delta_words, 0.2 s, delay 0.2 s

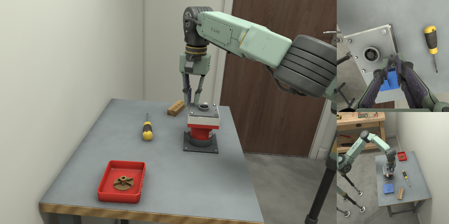R 89 333 801, 0 100 0, -95 0 32, 15. Base. Camera 473, 2 43 90, 100 -4 0

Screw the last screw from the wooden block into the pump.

R down 1 close 8 B500500500
